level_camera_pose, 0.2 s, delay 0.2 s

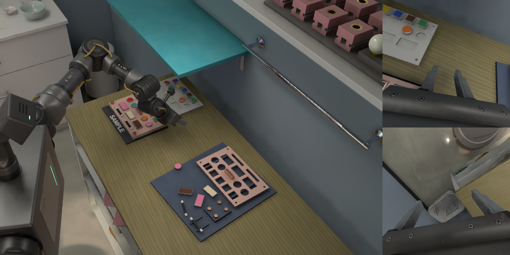R -55 1032 348, 0 100 0, -14 0 99, 110. L -45 1228 1321, 51 75 42, 63 0 -78, 37. Base. Camera 1289, 0 69 72, 100 0 0
R486758337500600500486500599110 L489807580551575542563500422037 B500500500

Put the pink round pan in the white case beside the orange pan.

L489807556548575545568500427037
